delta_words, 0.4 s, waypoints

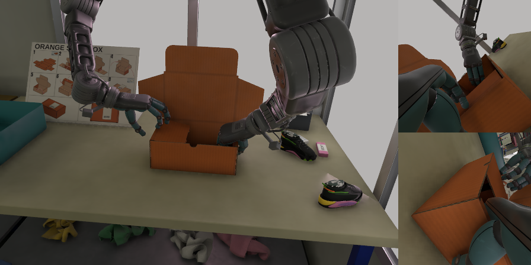R 112 464 841, 4 85 52, -100 0 8, 11, tips 15 23 125, 21 46 123, 4 51 123, -12 52 121. L -123 400 860, 47 86 19, -88 47 9, 53, tips 15 -6 125, 20 -62 118, 4 -87 125, -13 -87 122. Base. Camera 495, 2 43 90, 100 -4 0

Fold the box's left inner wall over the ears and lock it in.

R right 1 near 1 close 11t501522495i500500500m500500500r500500500 L right 2 near 1 tipaway 0 open 15t500497500i503461506m500503500r500501500
